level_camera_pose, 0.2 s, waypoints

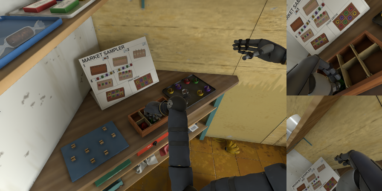R 375 325 566, -97 19 13, 13 0 99, 96, tips 15 -12 123, 21 106 124, 4 106 125, -13 107 122, -28 104 102. L 28 637 477, -13 99 -2, 65 7 -75, 3, tips 14 -38 125, 24 -55 126, 7 -57 125, -10 -42 61, -21 -40 55. Camera 693, -2 71 71, 100 3 0
R594581391403519513513500599096t500500500i500500500m500500500r500500500l500500500 L507659369487599498565507425003t500500500i500500500m500500500r500500500l500500500

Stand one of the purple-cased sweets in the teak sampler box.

L507658369486599498565507424013t500505500i500494500m500496500r500501503l500500502
